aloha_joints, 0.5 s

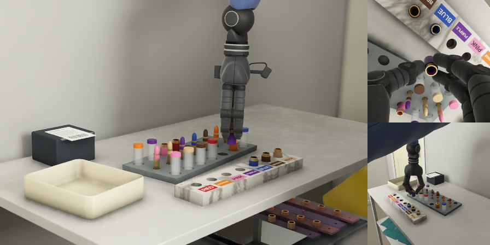R joints 115 27 -113 117 -66 15 67, 657 -42 110, -2 7 -100, -37 93 7, 11, tips 0 -17 176, 15 15 177, -15 17 177. Torso joints 570. Camera 67 1276 472, 47 -85 -24, -87 -49 2
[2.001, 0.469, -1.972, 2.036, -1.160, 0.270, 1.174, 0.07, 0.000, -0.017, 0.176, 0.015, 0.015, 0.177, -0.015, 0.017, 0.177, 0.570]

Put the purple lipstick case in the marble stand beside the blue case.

[1.947, 0.411, -1.960, 2.100, -1.124, 0.197, 1.295, 0.00, 0.000, -0.009, 0.173, 0.015, 0.010, 0.175, -0.015, 0.010, 0.175, 0.572]
